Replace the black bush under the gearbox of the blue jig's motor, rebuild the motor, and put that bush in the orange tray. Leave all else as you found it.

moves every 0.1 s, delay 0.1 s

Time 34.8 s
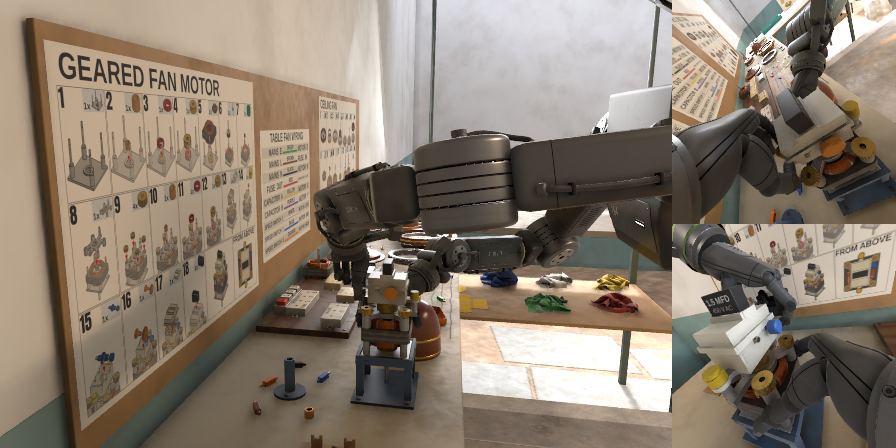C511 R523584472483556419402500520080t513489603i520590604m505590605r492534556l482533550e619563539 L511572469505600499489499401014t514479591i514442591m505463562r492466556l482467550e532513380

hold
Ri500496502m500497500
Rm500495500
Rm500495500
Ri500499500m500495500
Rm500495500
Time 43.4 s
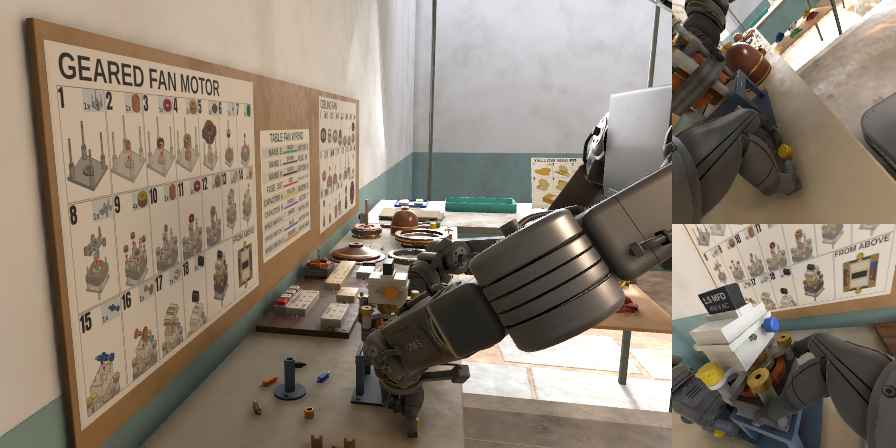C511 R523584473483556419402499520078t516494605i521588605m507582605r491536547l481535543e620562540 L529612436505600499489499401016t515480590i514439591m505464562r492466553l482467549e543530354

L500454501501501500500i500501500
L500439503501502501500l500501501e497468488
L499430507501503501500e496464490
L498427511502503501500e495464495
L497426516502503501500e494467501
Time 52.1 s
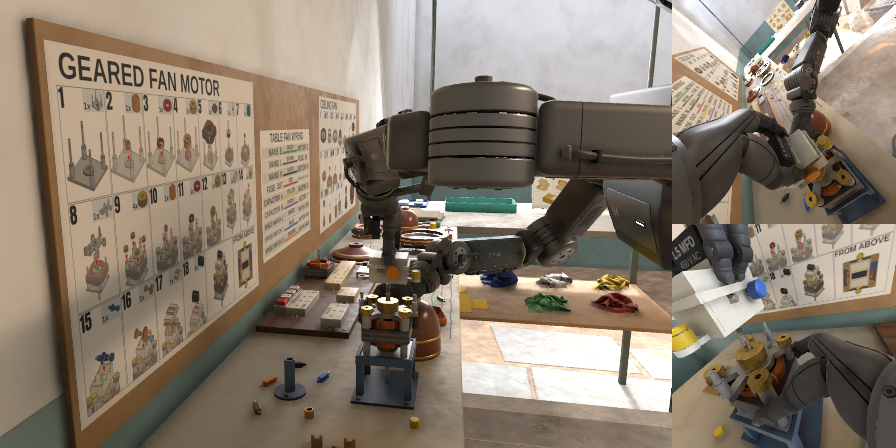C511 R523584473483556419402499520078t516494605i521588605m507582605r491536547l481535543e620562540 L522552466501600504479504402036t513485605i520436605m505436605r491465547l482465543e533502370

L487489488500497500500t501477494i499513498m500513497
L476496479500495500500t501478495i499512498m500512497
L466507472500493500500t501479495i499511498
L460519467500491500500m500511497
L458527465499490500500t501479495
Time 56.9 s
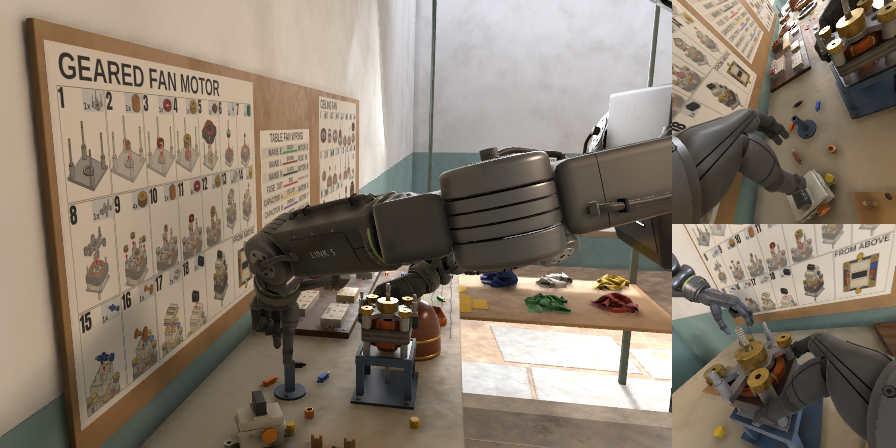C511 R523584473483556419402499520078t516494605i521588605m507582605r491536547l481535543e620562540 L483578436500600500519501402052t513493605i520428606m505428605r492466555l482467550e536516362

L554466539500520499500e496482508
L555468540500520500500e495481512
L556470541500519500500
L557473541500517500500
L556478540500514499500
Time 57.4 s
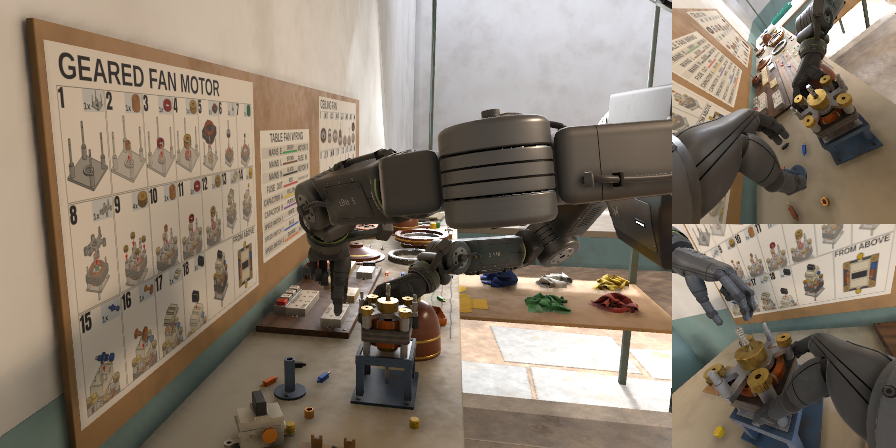C511 R523584473483556419402499520078t516494605i521588605m507582605r491536547l481535543e620562540 L503565452499600500495500400052t513493605i520428606m505428605r492466555l482467550e535509364

L549488535500512499500
L540501528500509499500
L526519517e497508516
L514533508e498514512
L506536502501501500500
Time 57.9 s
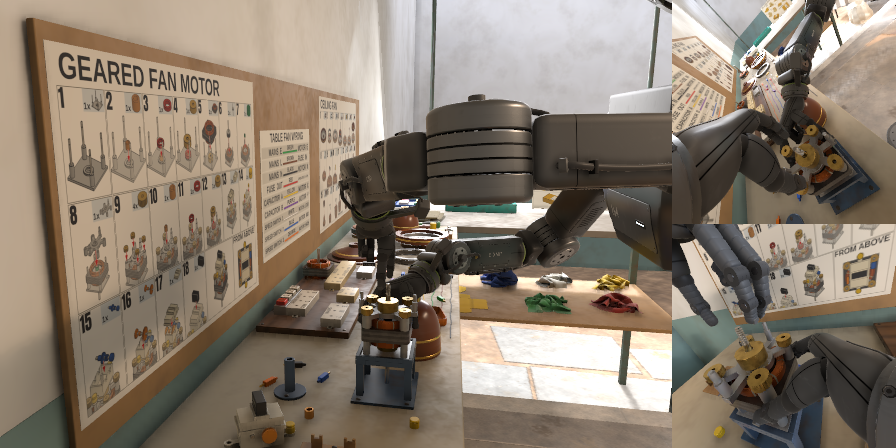C511 R523584473483556419402499520078t516494605i521588605m507582605r491536547l481535543e620562540 L521562465500600500480499402052t513493605i520428606m505428605r492466555l482467550e533506372

L502530500
L501519499
hold
hold
hold
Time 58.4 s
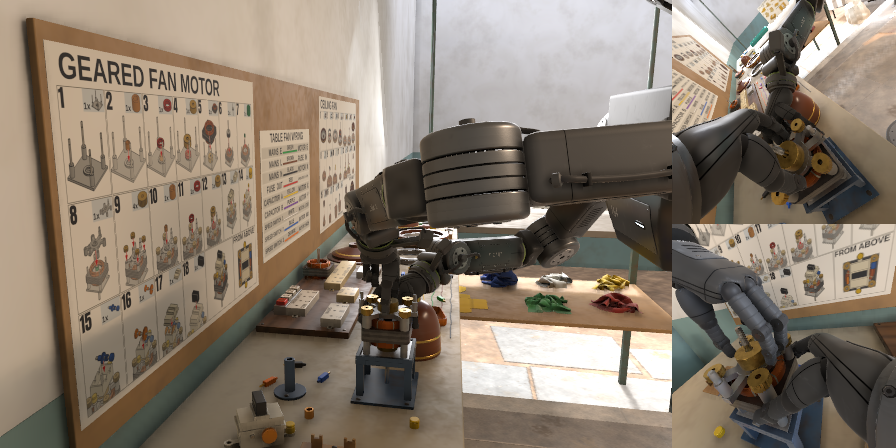C511 R523584473483556419402499520078t516494605i521588605m507582605r491536547l481535543e620563540 L522573466500600500479500402052t513493605i520428606m505428605r492466555l482467550e533511374

hold
Lt500498500i500502500m500503500
Lt500496500i500504500m500505500
Li500504500m500505500
Lt500496500i500505500m500505500
Lt500496500i500505500m500505500
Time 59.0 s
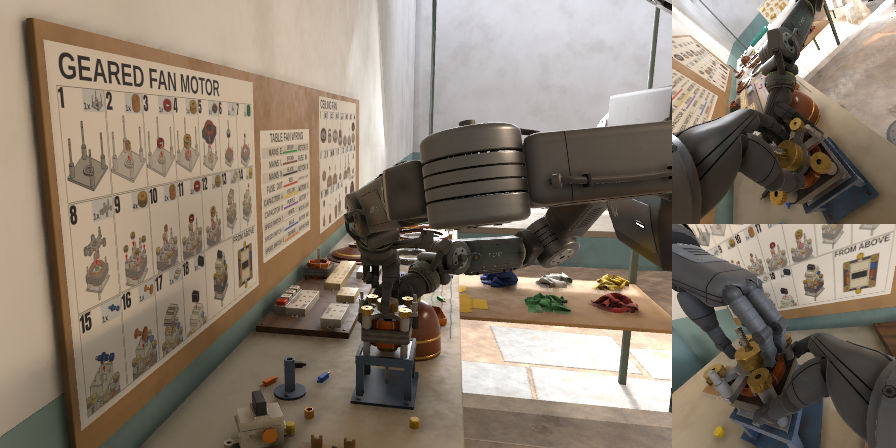C511 R523584473483556419402499520078t516494605i521588605m507582605r491536547l481535543e620563540 L522573466500600500479500402046t513490605i520431606m505433605r492466555l482467550e533511374

Lt500496500i500505500m500505500
Lt500496500i500506500m500505500
Lt500496500i500506500m500506500
Lt500495500i500506500m500500499
Lt500495500i500500499
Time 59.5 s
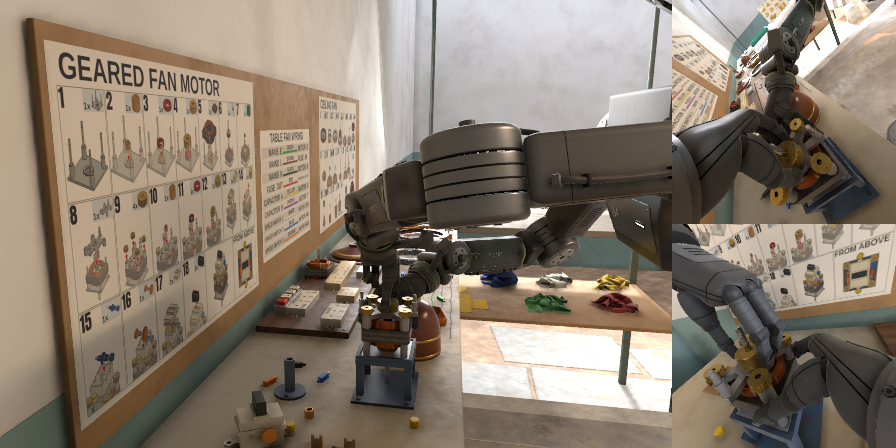C511 R523584473483556419402499520078t516494605i521588605m507582605r491536547l481535543e620563540 L522573466500600500479500402034t513485605i520438606m505438606r492466555l482467550e533511374

Lt500498499
Lt501485496i499511497m500510497r500500499l500500499
Lt503470489i498520495m499519494r500500497l500500498
Lt505460481i497526492m499524491l501500498
Lt504461481m499522491l501500498
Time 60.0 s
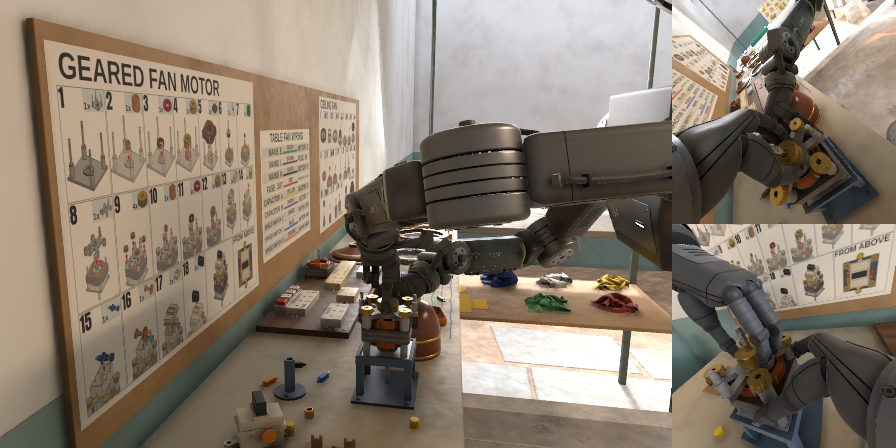C511 R523584473483556419402499520078t516495605i521588605m507582605r491536547l481535543e620563540 L522573466500600500479500402029t513481604i521440605m505439605r492466554l482467549e533511374

L500496498t504460481r500500498l501499498
L500494498i496522492r500500498
L500492498r500500498l500500498
L500491498
L500492498r500500498l500500498
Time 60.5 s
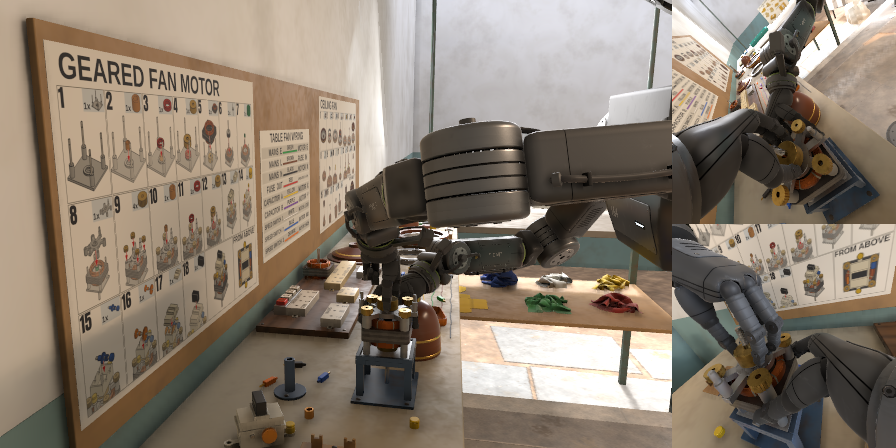C511 R523584473483556419402499520078t516495605i521588605m507582605r491536547l481535543e620563540 L522572466500600500479500402027t513481604i522442605m505440605r492466551l482467546e533511374

L500494499
L500495499
L501495498t506460480r500499498l500499499
L501494498
L501492498
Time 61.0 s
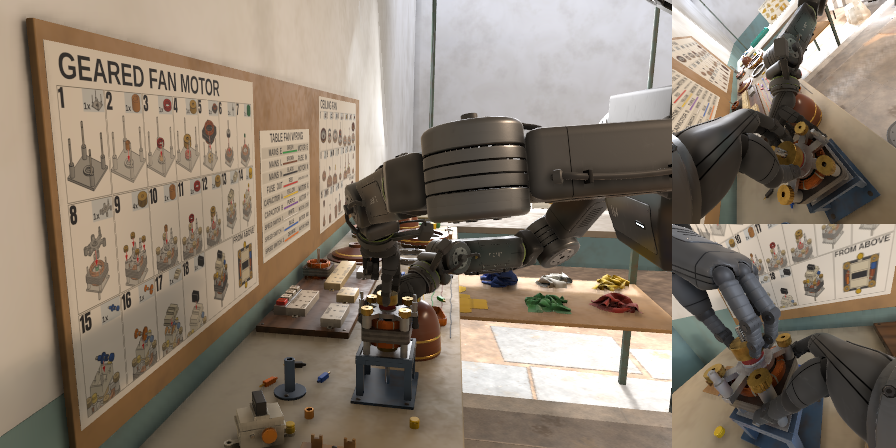C511 R523584473483556419402499520078t516495605i521588605m507582605r491536547l481535543e620563540 L522569466500600500479500402027t512481604i522442605m505440605r492466548l482466544e533510373

hold
hold
Lr500499499l500499499
hold
hold
L501493499
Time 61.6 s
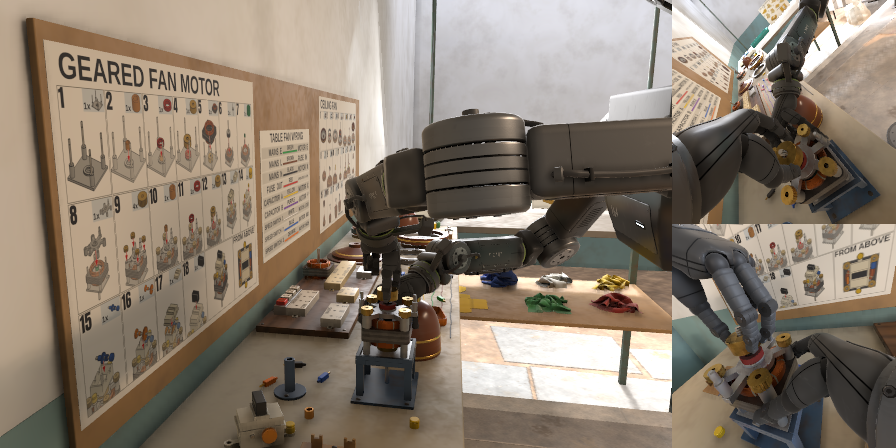C511 R523584473483556419402499520078t516495605i521588605m507582605r491536547l481535543e620563540 L522568466500600500479500402027t513480604i522442605m505440605r492465547l482465543e533509373

L501486499
L501477498
L500471497
L499473490
L497481481t506460480i495522491r499499500e503489486
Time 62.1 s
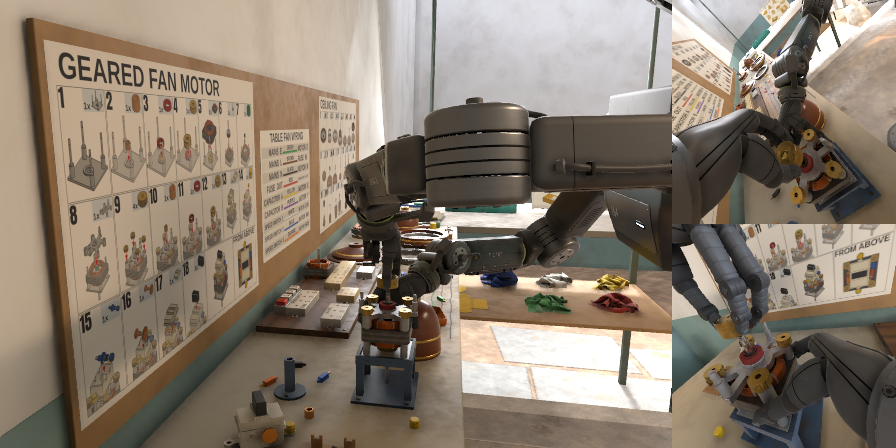C511 R523584473483556419402499520078t516495605i521588605m507582605r491536547l481535543e620563540 L522561466500600500479500402027t513480604i522442605m505440605r492465547l482464543e533506372

L494500467
L491519456
L491538451
L491549452
L492557456t504466485i497519493m500517493e511530476
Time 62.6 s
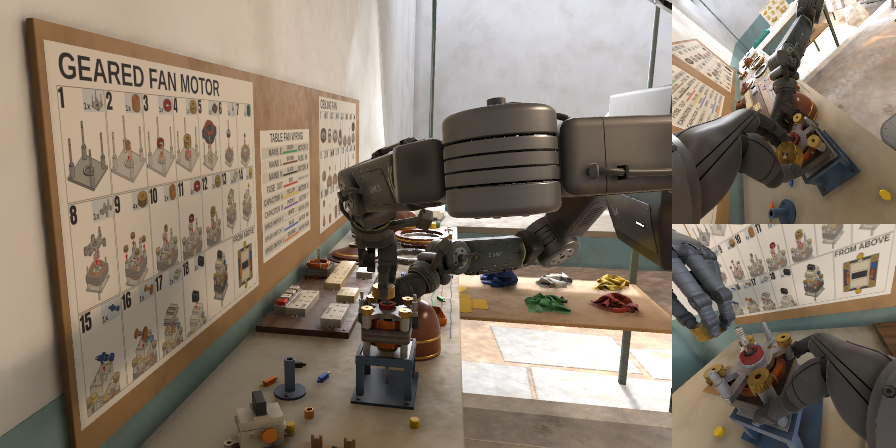C511 R523584473483556419402499520078t516494605i521588605m507582605r491536547l481535543e620562540 L519565453500600501479501402027t514481604i520442605m505441605r491464547l482464543e535507362

L493562461t503471489i498517495m500515495e511530481
L494565467e509531489
L496568473t501470489m500514495e508534495
L497568480t501468487i497518494m500515494e507534501
L498566487t502465485i497520493m500518493
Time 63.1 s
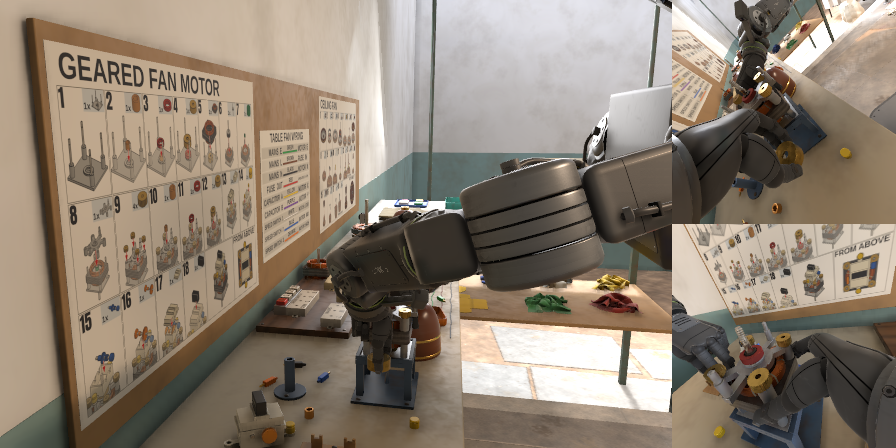C511 R523584473483556419402499520078t516495605i521588605m507582605r491536547l481535543e620562540 L516589440500600501479501402028t515481604i520441605m505441605r491464547l482464543e539519355

L499556492t503461481i497522491m500520491
L500544496t504460480i497523491
L501528498
Lt504460480
hold
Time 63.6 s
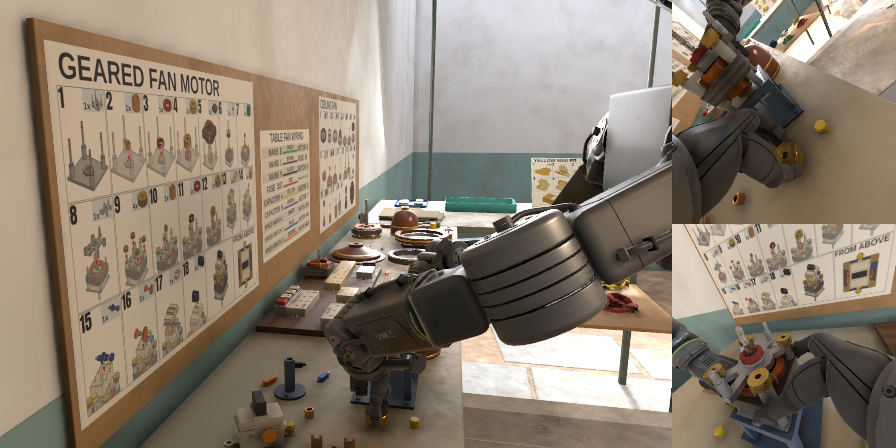C511 R523584473483556419402499520078t516494605i521588605m507582605r491536547l481535543e620562540 L516608437500600500479500402027t514481604i519442605m506441605r491464547l482464543e541530358

Lt502466485i498519493m499517493
Lt501470489i499516495m499514495
hold
Rt499535501i498482504m498482499 Lt501477493i499512497m500511497
R503505495t499512502i499494502m499494500 Lt501492498i498504499m500504499
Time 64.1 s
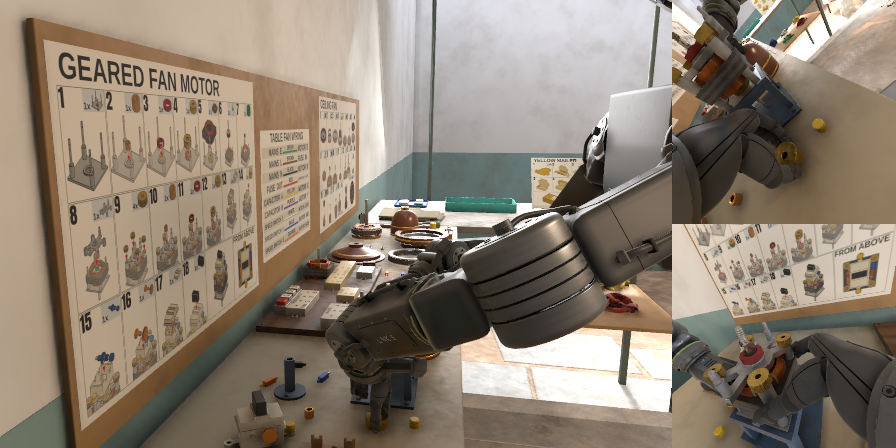C511 R523584473483556419402499520078t516494605i521588605m507582605r491536547l481535543e620562540 L516609437500600500479500402028t513481604i521442605m505441605r491464547l482464543e542531358

R502503495t500499500i500501500m500501500 Lt501500500i499499500m501500500
R501500496t500499500i500501500 Lt501501500i499499500m500499500
R500498496t500499499m500501500 L500498499t500501500i499498500m500498500
R499496497t500501500m500501500 L501490498t500501500i499498500m500498500
R500496498t500499500m500502501 L501479499t500506500i500494500m500494500r500501501l500501501
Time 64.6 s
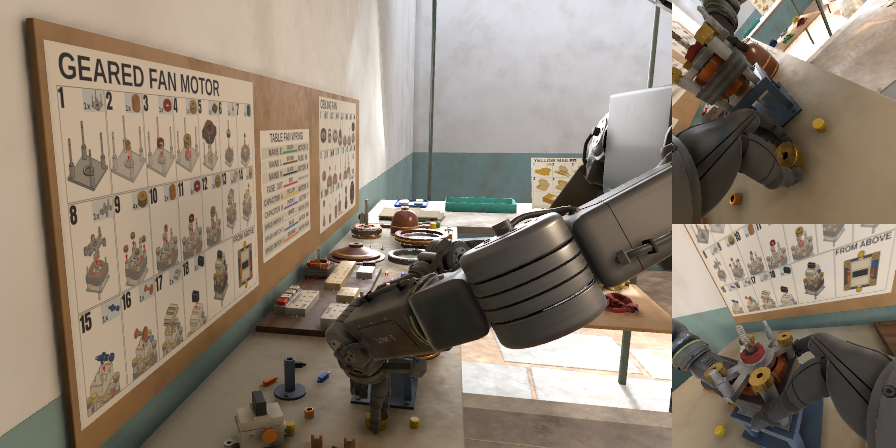C511 R523584472483556419402500520080t516491604i521591604m508585605r491536547l481535543e620563540 L516609437500600500479500402033t513484605i519439605m505438606r491464547l482464543e542531358

R501493504i500498501 L501462500t500507500i500492500m500492500l500502504
R503490511m500501500 L502448502t500505500i501494500m500495500r500502505l500501503e495471491
R505485519t501501500 L502437505t499501500i500498500r500501503l501501504e495464490
R506482524502499501500 L504432510r500501506e494465495
R507479527506496502500t499500500m499502500r500498502l500500501 L505431516501500499500l500500502e494466499
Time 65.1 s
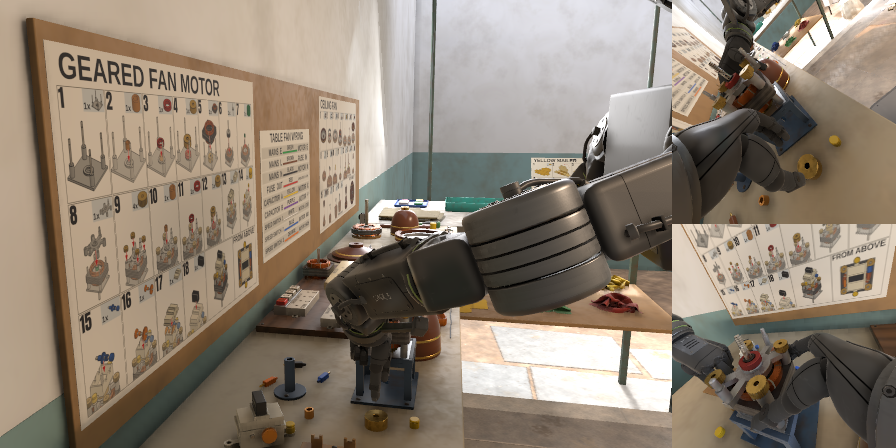C511 R524581476483556419402500520080t517490603i521589604m508587605r491536547l481535543e620561542 L516592438499600501479500402046t513490605i520432605m505432606r491466551l482466547e541523354

R507477526511492503500t497500500i499500500m498502500r500499505l501498505 L506433522t500499500r500500504l500500501e493469505
R506477524515489504500m498502500r500499505l500499503 L507436530l500500501e490471515
R506477522518488504500t498500500r500500503l501499504 L509441537e488471523
R505478521519487505500r500500502l500499503 L511449546
R506479519519486505500l501499503 L513460552l501500501
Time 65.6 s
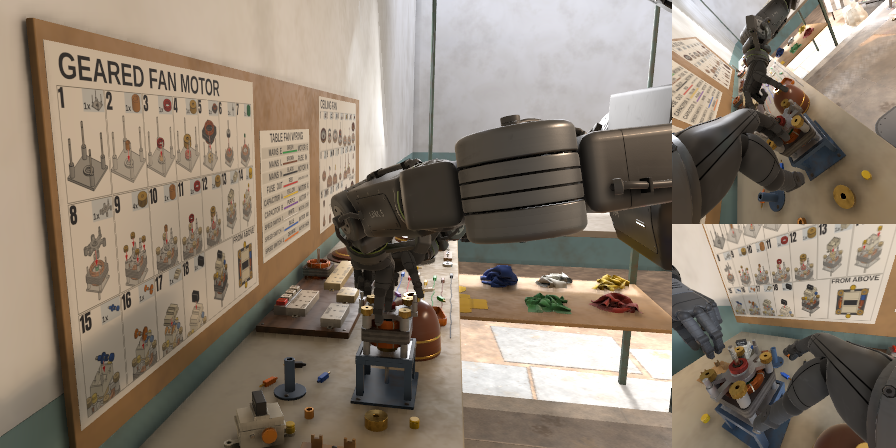C511 R526573486489568428401493509080t514490603i520589604m506589605r491534552l482534547e620549552 L518567448500600501479501402045t513489605i519432605m505432606r491466555l482467549e538510357

R505480518518487505500t499500500r500500502 L513477550501500500500
R505481517517488504500l500500501 L511496542
R505484513514490503500r500500502l500500501 L507517528l500501501
R504488509511492502500 L505532514e497517517
R503492505 L503536505e499517509
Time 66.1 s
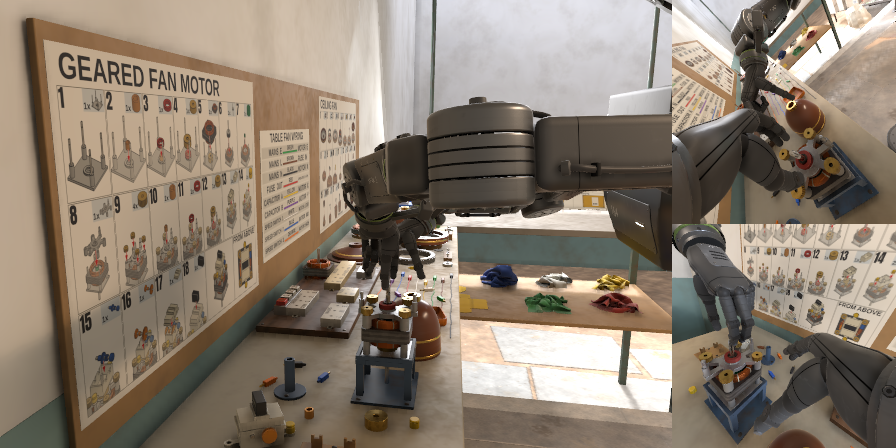C511 R528566493495583444401488491080t513489603i520589604m506589605r491534555l482533550e618539557 L522563465500600501479501402045t513489605i519432605m505432606r491466556l482467550e533506370

L502531500
R501498500 L501520499
hold
hold
hold
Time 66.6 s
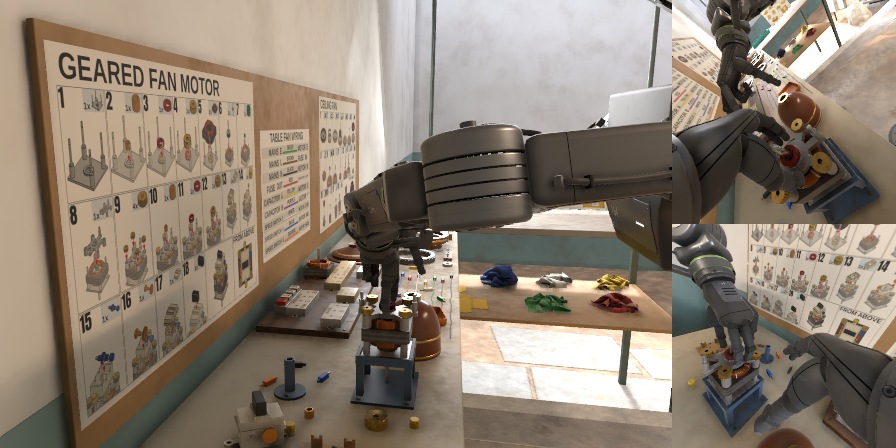C511 R528565494496585447402488487080t513489603i520589604m506589605r491534555l482533550e618537558 L522572466500600502479502402045t513489605i519432605m505432606r491466556l482468550e533511373

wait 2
Lt500495500i501505500m500506500
Lt500489500i501511500m500512500
Lt500488500i500512500m500513500
Lt500490500i500506500m500506500
Lt500496500
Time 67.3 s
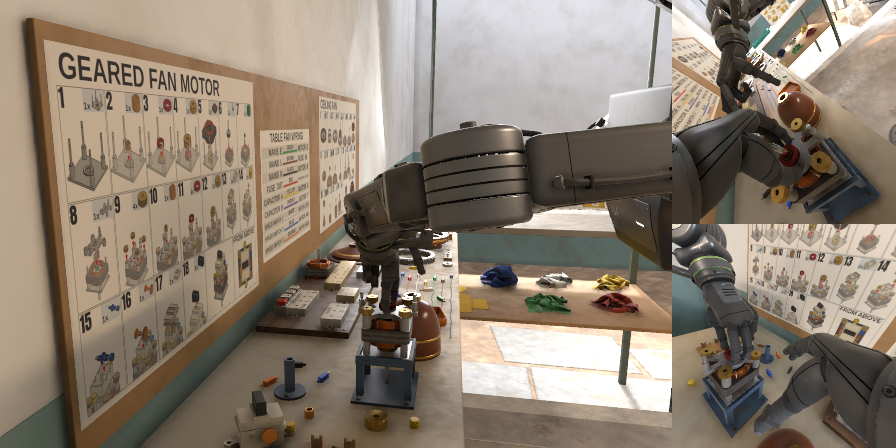C511 R528565494496585447402488487080t513489603i520589604m506589605r491534555l482533550e618537558 L522572466500600502479502402027t513481605i520441606m505442606r491466556l482468550e533512373

Lt500499499i500503499m500503498
Lt501495498i499505499m500506498r500500498l501499498
Ll501500498
R501499499501499501500 L501496499m500504499r500500497l501500498
R501498499503498501500 L501489499l500500498
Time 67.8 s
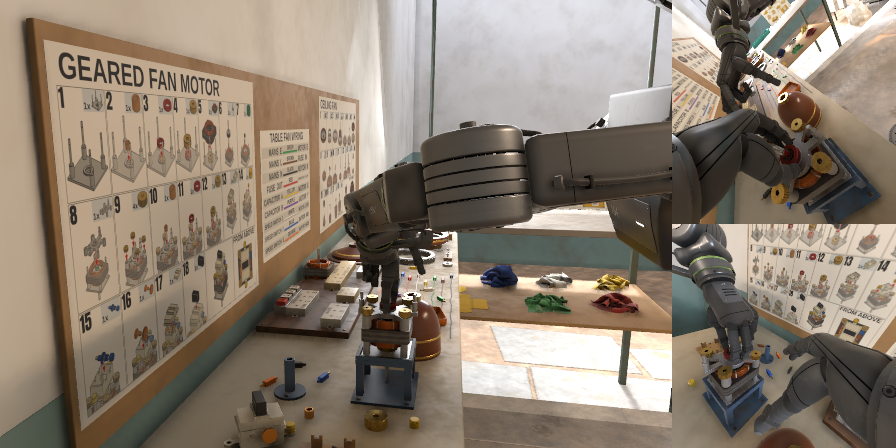C511 R528565494496585447402488487080t513489603i520589604m506589605r491534555l482533550e618537558 L522572466500600502479502402023t513479604i520443606m506444605r491466554l482467549e533512373

R501496499505496502500 L501477498r500500498l500500498
R501493500508494502500 L501463498r500500498l500500498
R501491500511493503500 L498455496
R501489501514491503500e493497501 L494454490e501478492
R502489501515490504500e488497498 L485467480t500494499r500499498l500499499e503486486
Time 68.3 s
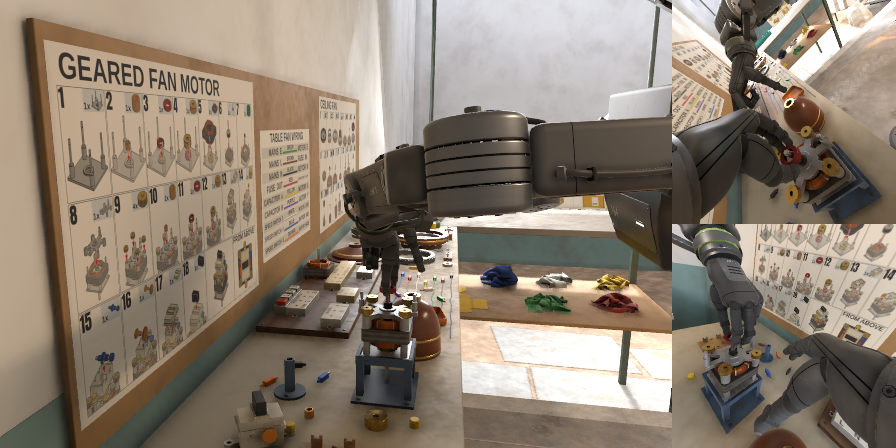C511 R528564495497588453403487481080t513489603i520589604m506589605r491534555l482533550e617536558 L522563466500600502479502402023t513479604i520443606m506444605r492466551l482467546e533507372

R502488501516489504500 L475486469e505498480
R502488500516489504500 L468508461e505510479
R501488500516489504500 L465526458
R501488500516489504500 L467540460
R502489501516488504500 L471549464
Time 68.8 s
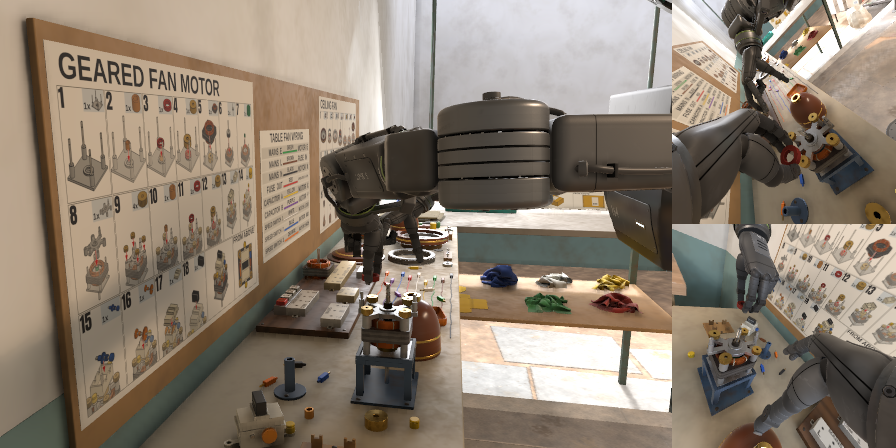C511 R529560496498596472407487465080t513489603i520589604m506589605r491534555l482533550e613535558 L512559455500600502479502402023t513479604i520444606m506444605r492465550l482466545e535506364

R502489501516489504500 L476556469
R502490501515490503500 L480560474e503532502
R502491501513491503500 L484564479
R502493500510493502500 L487566484
R502495500 L491567488
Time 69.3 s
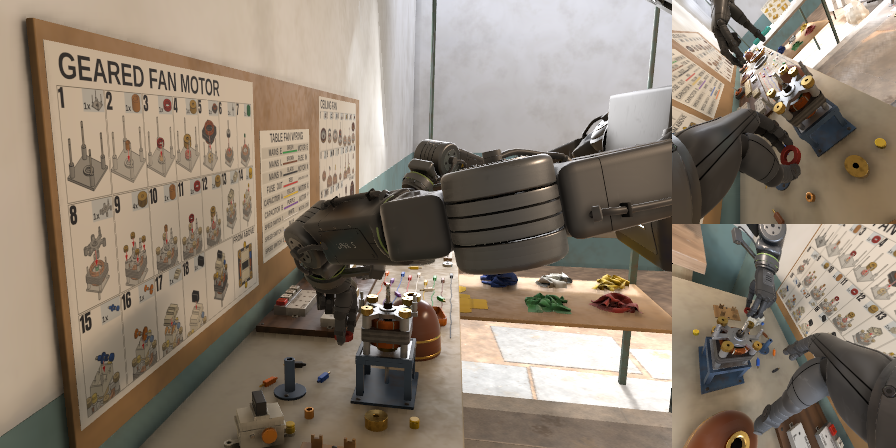C511 R529556497496600491414492450080t513489603i520589604m506589605r491534555l482533550e608532558 L502580443501600502479502402023t513479604i520444606m506444605r492465550l482466545e537519362

R501497500503498501500 L495566492
R501498500 L498559495e505532519
L500549498
L501534499
L502520499
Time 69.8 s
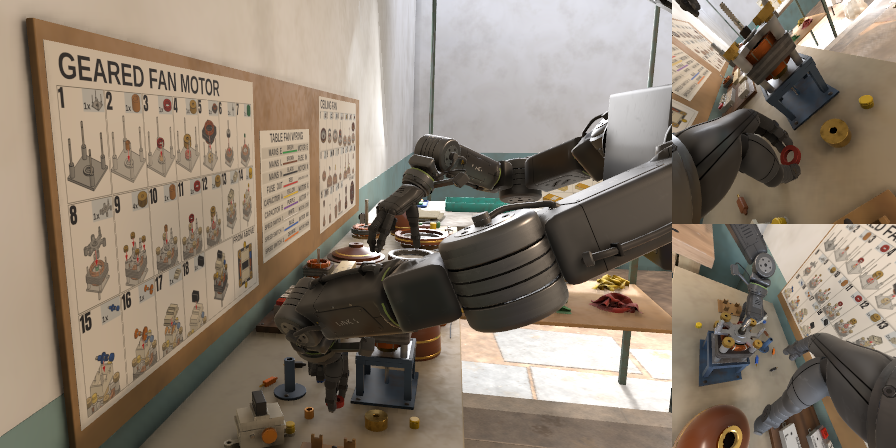C511 R529555498495600496416494446080t513489603i520589604m506589605r491534555l482533550e607531558 L499604440501600502479502402023t513479604i520444606m506444605r492465550l482466545e539532368

hold
hold
hold
hold
R498498489t500502501i500497501m500497500e490499497 Lt500496499i500502499m500502499
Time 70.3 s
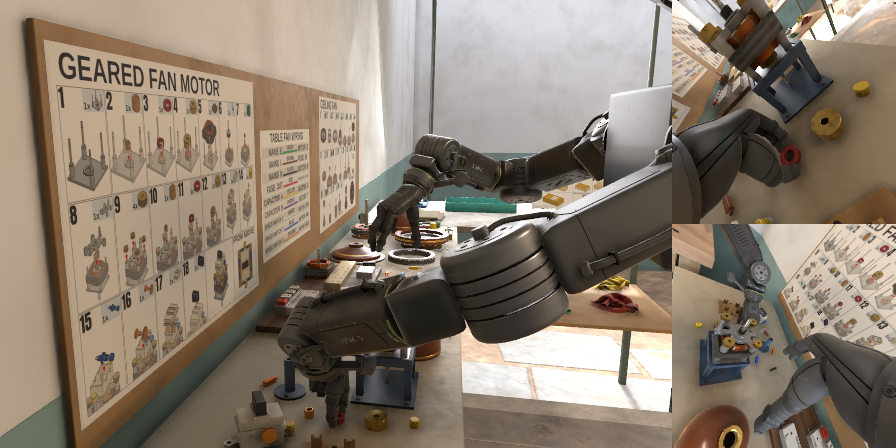C511 R529555498495600496416493446080t513489603i520589604m506589605r491534555l482533550e607531558 L500609440500600502479502402023t512479604i520444606m506444605r492465550l482466545e539535369

R496496476t500508501i500492501m500492500e480497494 Lt500499500i500501500m500501500
R492494457t500511501i500488501m500488500e464493488 L500500500t500501500i500499500m500499500
R489494441t500512501i500489500m500488500e451490480 L500499499t500501500i500499500m500499500
R487498431t500512500i500490500m500488500e444490473 L500492499t500502500i500498500m500498500
R486503429t500512500i500489500m500488500e444493467 L500485499t500503500i500497500m500497500
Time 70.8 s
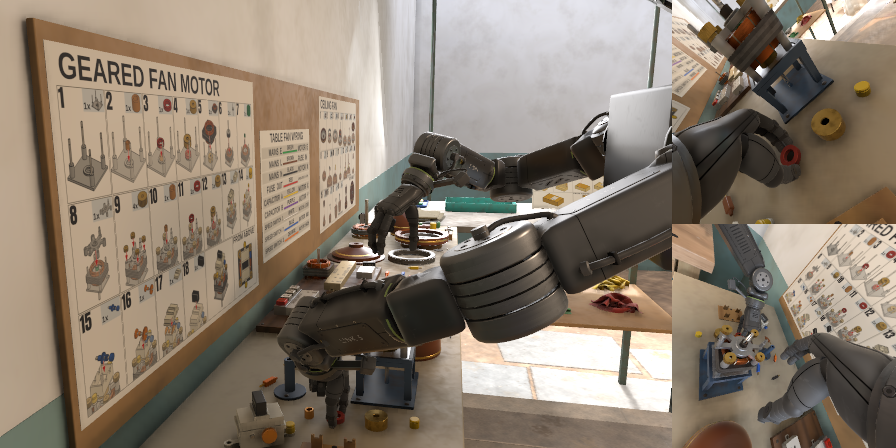C511 R527554488495600497416494447064t513500605i520577606m505578605r491534555l482533550e599530555 L499609440500600502479502402025t513480604i520442606m506443606r492465550l482466545e539535370

R489511441t500511500i500489500m500488500e456500469 L499480500501496500500t500506500i500494500m500493500r500500501l500500501
R494516458t500511500i500489500m500488500 L496480500501491500500t500504500r500500502l500501502
R498515476t500501500i500499500m500499500 L493481501501484500500m500497500l500501503
Rt500506499i500497499m500498499r500500498l500500498 L490483502502480500500r500500502l501501503
Rt500502500i500496500m500497500r501500500l501500500 L488485502502477500500
